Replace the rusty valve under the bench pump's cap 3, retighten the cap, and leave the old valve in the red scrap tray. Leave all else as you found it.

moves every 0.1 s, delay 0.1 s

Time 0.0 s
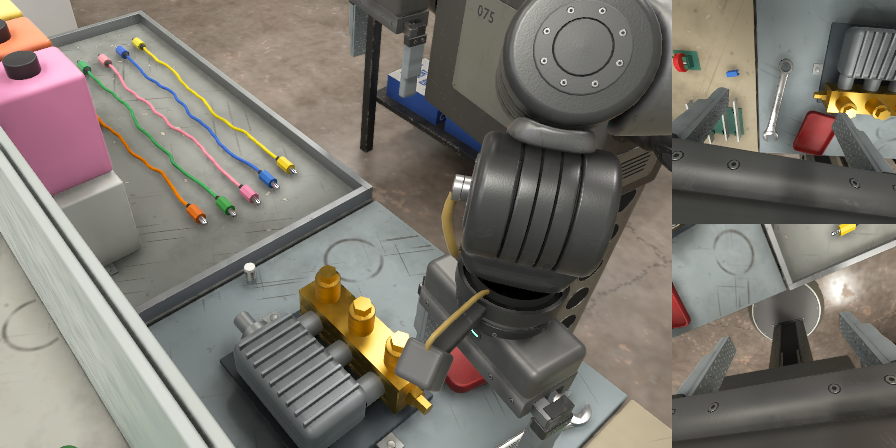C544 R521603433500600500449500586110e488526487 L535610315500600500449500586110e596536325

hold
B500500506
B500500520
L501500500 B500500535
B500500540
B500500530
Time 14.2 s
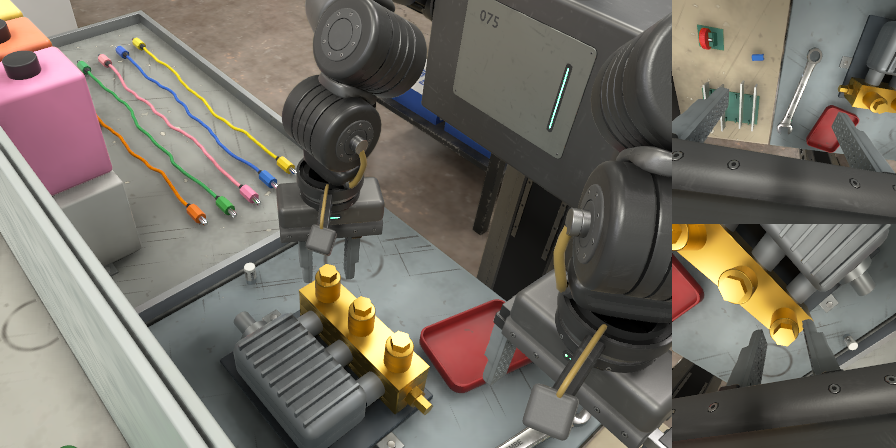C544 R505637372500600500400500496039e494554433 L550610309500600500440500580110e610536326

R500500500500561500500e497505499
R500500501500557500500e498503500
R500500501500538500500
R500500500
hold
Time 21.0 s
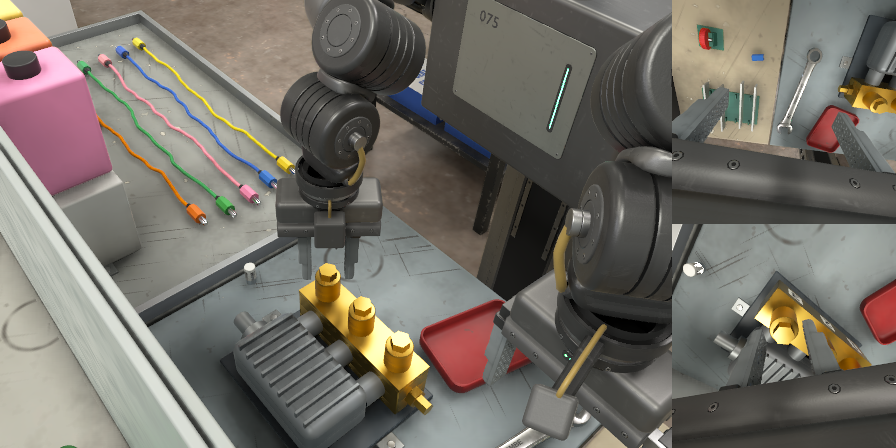C544 R505636372500600500600500494039e495553433 L550610309500600500440500580110e610536326

R501500501500561500500e501499500
R501500501500561500500e500500500
R500500500500560500500e500499500
R499500500500561500500e500500500
R500500500500560500500e500501500
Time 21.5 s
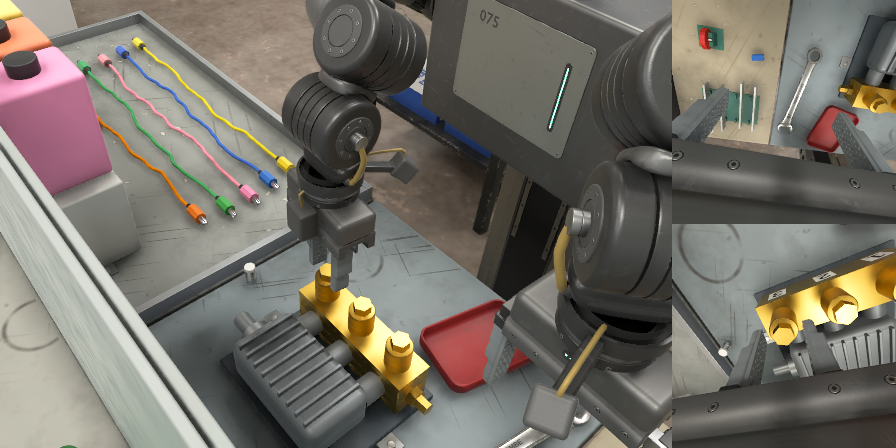C544 R505636372500600500545500411039e495553433 L550610309500600500440500580110e610536326

R500501500500561500500e500500501
R500500500500561500500e500500500
R500500501500561500500e500500500
R500500501500560500500e500500500
R500500500500561500500e500500500
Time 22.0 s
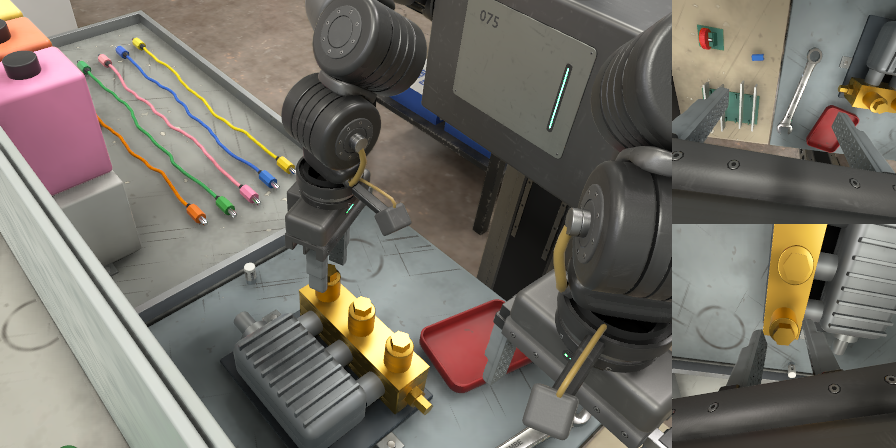C544 R505636372500600500445500417039e495553433 L550610309500600500440500580110e610536326

R500500500500560500500e500501499
R501501500500561500500e500500500
R500500500500560500500e500500500
R500500500500560500500e499501500
R500500500500561500500
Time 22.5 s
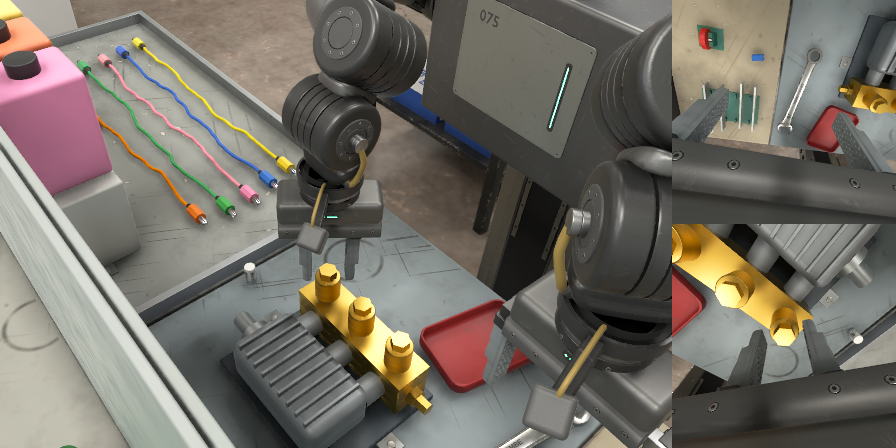C544 R505636372500600500400500506039e495553433 L550610309500600500440500580110e610536326

R500500501500561500500e496505500
R500500501500548500500
R500500500500526500500
hold
hold
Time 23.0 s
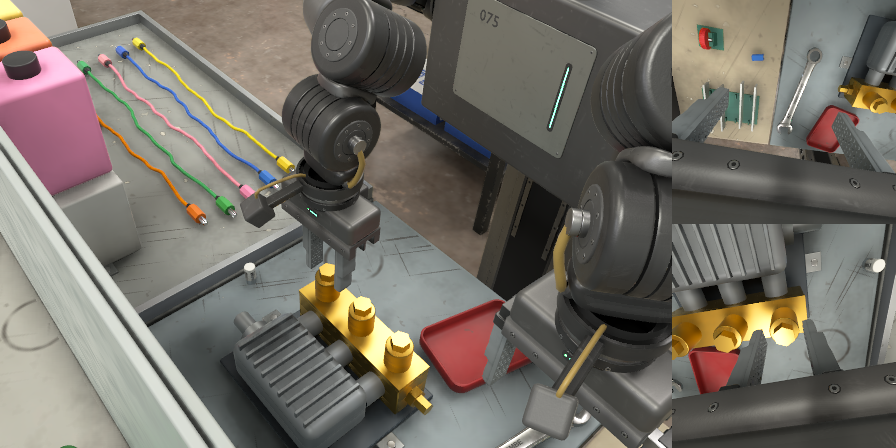C544 R505637372500600500431500573039e493556432 L550610309500600500440500580110e610536326

R500500501500500500500
hold
hold
R500499500500500500461
hold
hold
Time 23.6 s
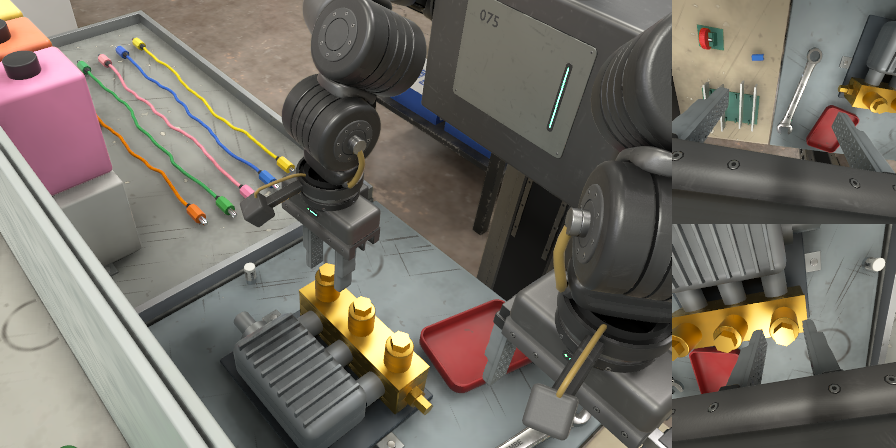C544 R505636372500600500431500573039e493556432 L550610309500600500440500580110e610536326

hold
hold
R500500500
R500500500499496500500
R500500500499477500500e503492503
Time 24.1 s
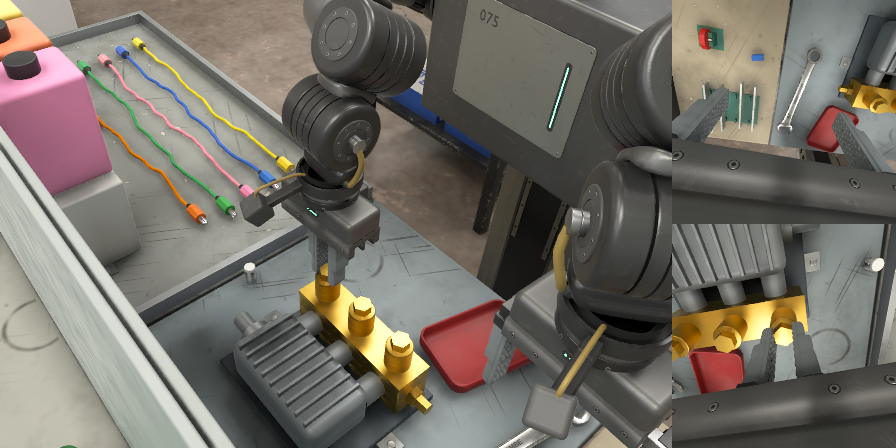C544 R505636372500600500431500573018e493556432 L550610309500600500440500580110e610536326

R500500500500455500500
R500500500500442500500
R500500500500440500500
R500500500500439500500e510485503
R500500500500439500500
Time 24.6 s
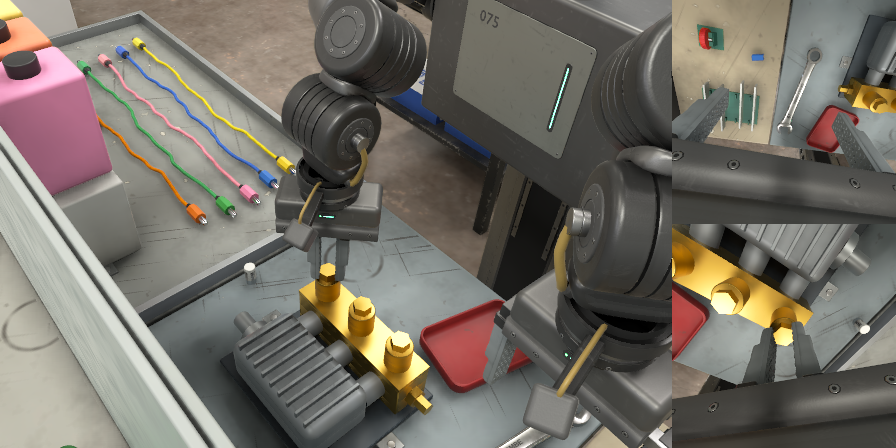C544 R505636372500600500400500500018e496551433 L550610309500600500440500580110e610536326

R500499500500439500500
R500499500500439500500e512487502
R500499500500439500500
R500499500500439500500e509492501
R500499500500440500500e503498500
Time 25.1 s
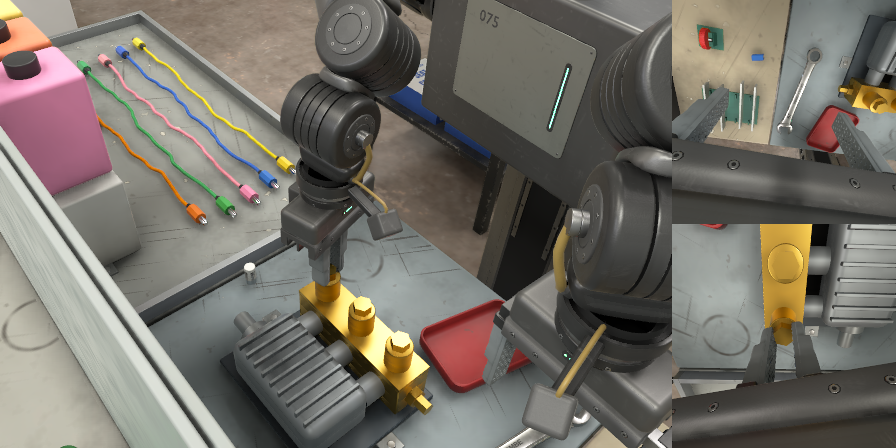C544 R505636372500600500451500413018e502544435 L550610309500600500440500580110e610536326

R500499500500440500500e499501500
R500499500500439500500e499501499
R500499500500439500500e501500499
R500499500500439500500e502499499
R500499500500440500500e501500499
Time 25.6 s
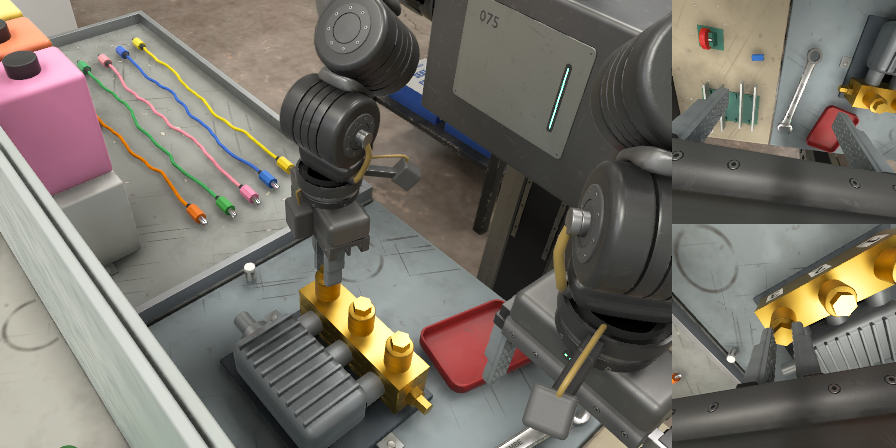C544 R505636372500600500551500414018e502544435 L550610309500600500440500580110e610536326

R500499500500440500500e500500499
R500498500500439500500e501499500
R500498500500439500500e502498500
R500498500500439501500e502499500
R500498500500439501500e501499500
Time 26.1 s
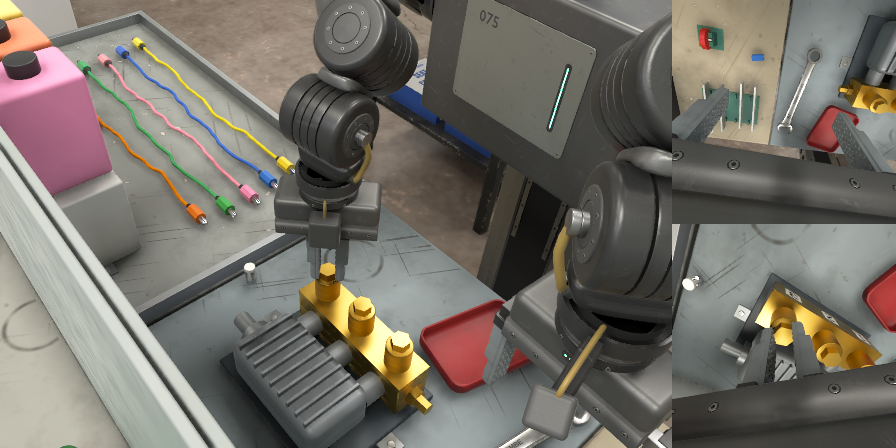C544 R505636372500600500600500501018e502543435 L550610309500600500440500580110e610536326

R500498500500440500500e500500500
R500498500500440500500e501499500
R500498500500440500500e501499500
R500498500500439500500e501499501
R500498500500439500500e501499501
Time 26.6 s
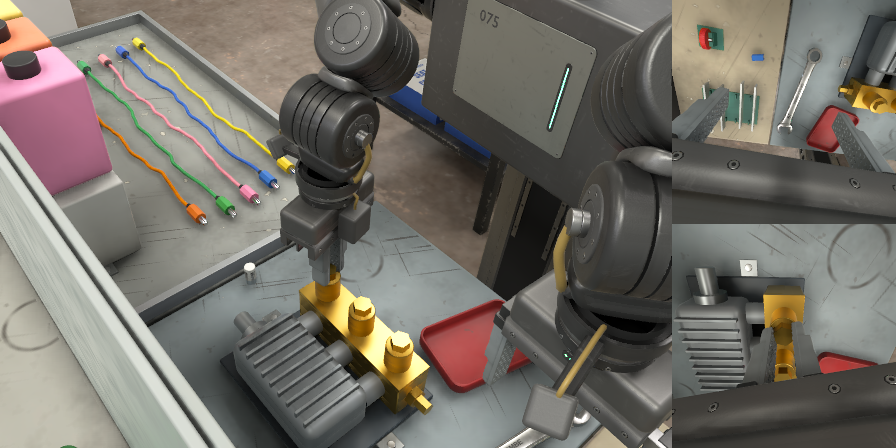C544 R505636372500600500550500587018e503544435 L550610309500600500440500580110e610536326

R500498500500439500500e503497501
R500498500499440500500
R500497500499440500500
R500497500500443500500
R500497500500462500500
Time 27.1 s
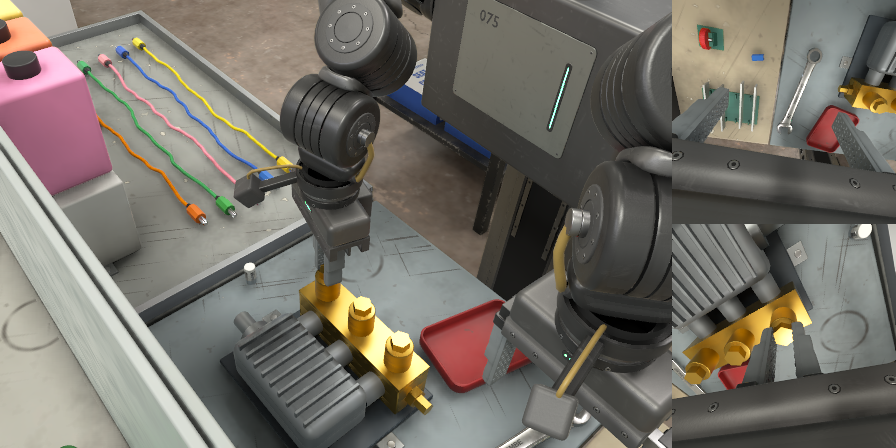C544 R505636372500600500450500587018e505541435 L550610309500600500440500580110e610536326

R500497500499484500500
hold
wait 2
R500497500500500500521
hold
hold
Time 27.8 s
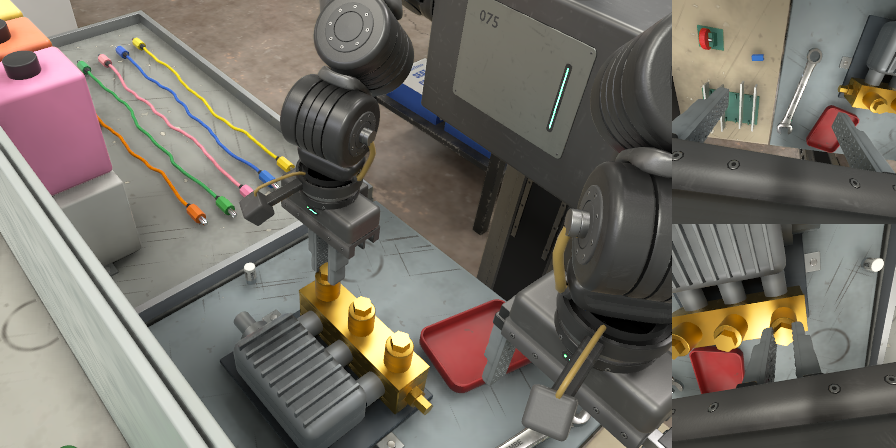C544 R505636372500600501431500572018e508540435 L550610309500600500440500580110e610536326

hold
hold
hold
R500501500500513500500
R500501500500535500500
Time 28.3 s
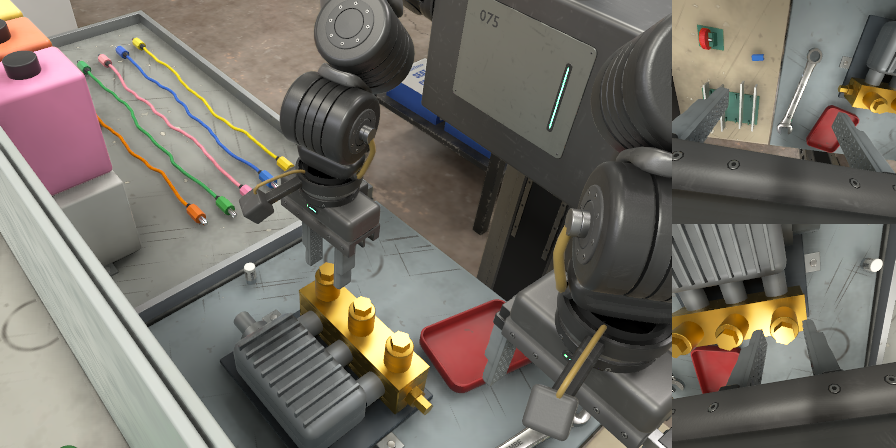C544 R505635372500600500432500573039e508539435 L550610309500600500440500580110e610536326

R500500500500553500500
R500500500500559500500
R500500501500560500500
R500500501500560500500
R500500501500560500500
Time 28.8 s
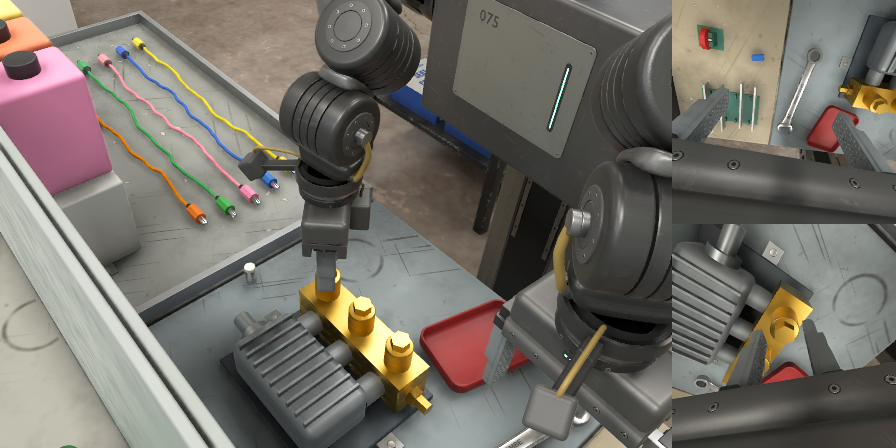C544 R505635372500600500517500599039e502544435 L550610309500600500440500580110e610536326

R500500500500561500500
R500500500500560500500
R500500500500560500500
R500501500500561500500
R500500500500561500500e494510497
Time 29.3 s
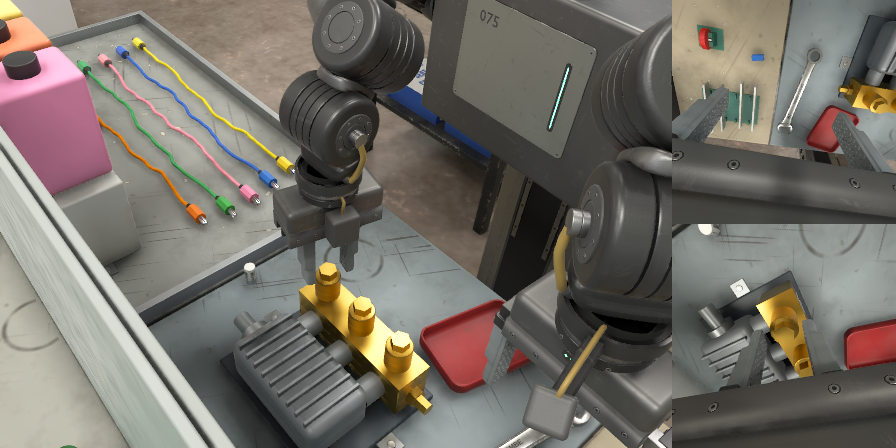C544 R505635372501600500594500535039e496550434 L550610309500600500440500580110e610536326

R500500500500560501500e498505498
R500500501500560501500e501500499
R501501501500560500500e501500500
R501500500500561499500e500500500
R500500500500561500500e501500500
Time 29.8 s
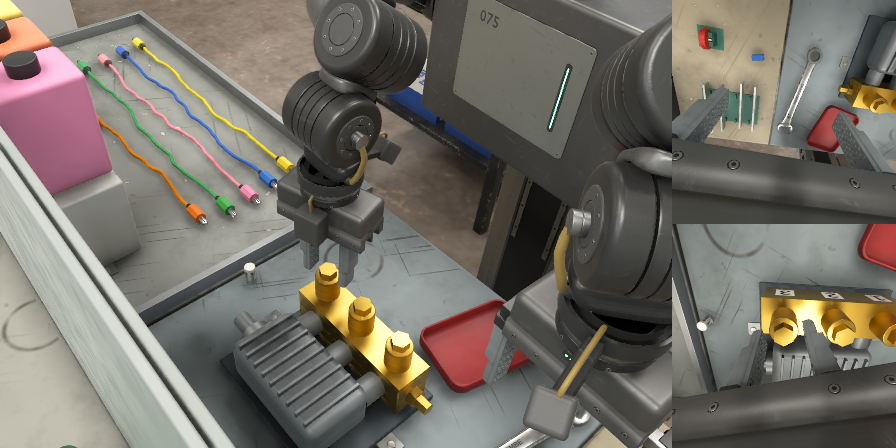C544 R505636372500600500578500437039e495553433 L550610309500600500440500580110e610536326

R499500500500561500500e500500499
R500500501500560500500e500500500
R500500500500560500500e500500500
R500500500500561500500e500501500
R500500500500561500500e500501499
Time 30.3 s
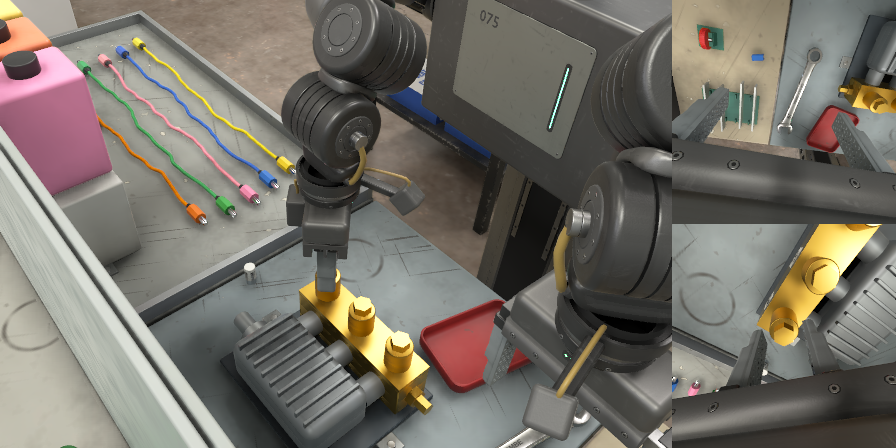C544 R505636372500600500483500401039e495553433 L550610309500600500440500580110e610536326

R500500500500560500500e501499500
R500500501500560500500e500500500
R500500501500560500500e500501500
R500500500500561500500e500500500
R500500500500560500500e500500500
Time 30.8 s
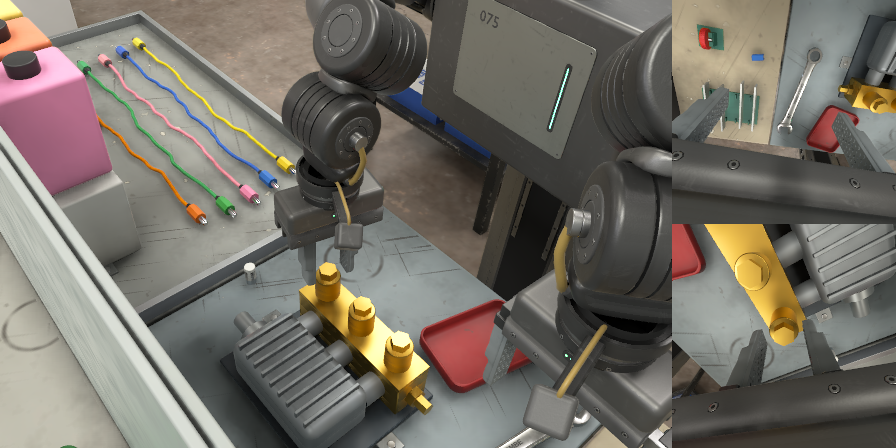C544 R505636372500600500407500465039e495553433 L550610309500600500440500580110e610536326

R500500500500561500500e499501500
R500500500500561500500
R500500500500561500500e497505500
R500500500500548500500
R500500501500526500500
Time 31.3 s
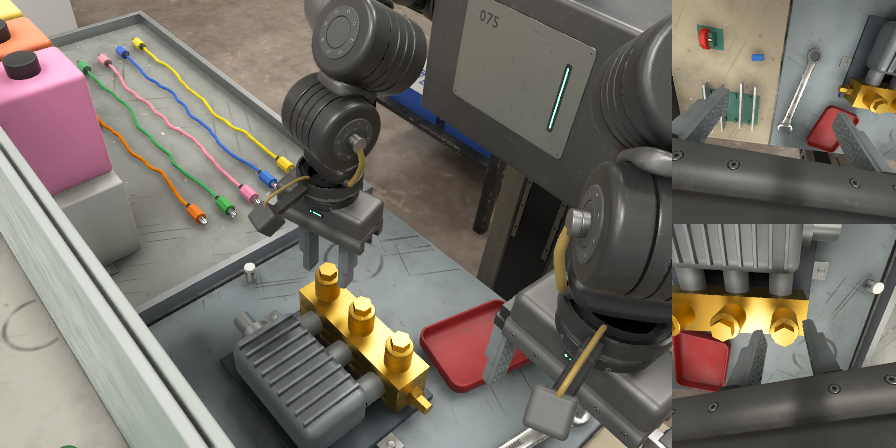C544 R505636372500600500422500563039e494555433 L550611309500600500440500580110e610536326

hold
hold
hold
R500500500500499500461
hold
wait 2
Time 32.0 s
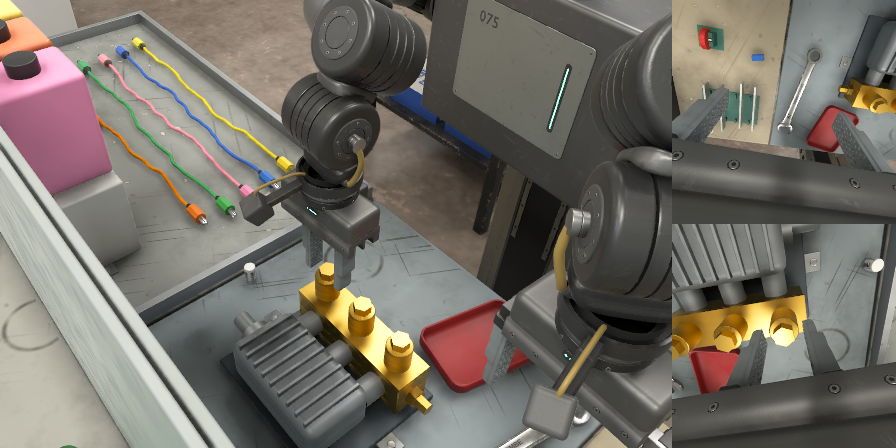C544 R505636372500600500431500572038e494556432 L550610309500600500440500580110e610536326

hold
hold
R500500500500488500500e502494502
R500499500500466500500
R500499500500448500500
